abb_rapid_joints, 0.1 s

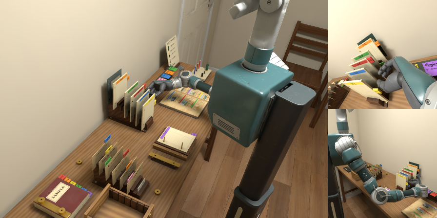R joints 25 25 -15 65 104 -66 -11, 575 -93 125, -27 91 -33, 96 29 1, 13, tips 15 33 124, 24 61 125, 6 61 125, -10 41 66, -22 40 59. Torso joints 792. Base. Camera -276 758 955, 53 -60 -60, -70 -71 9
MoveAbsJ [24.8,24.5,-14.7,64.6,103.8,-66.0,-10.7], vmax, fine, tool0;
g_MoveTo 12.6;
Set_thumb [15.0,33.3,124.0];
Set_index [23.8,60.6,125.1];
Set_middle [5.9,61.3,125.2];
Set_ring [-9.8,40.5,66.0];
Set_little [-21.8,39.6,59.4];
Set_torso [791.8];
Set_base [0.0,0.0,0.0];

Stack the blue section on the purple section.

MoveAbsJ [24.4,24.5,-14.8,65.4,103.6,-65.6,-10.2], vmax, fine, tool0;
g_MoveTo 12.9;
Set_thumb [15.1,33.8,124.1];
Set_index [23.9,61.2,125.7];
Set_ring [-9.8,40.5,65.7];
Set_little [-21.7,39.6,59.5];
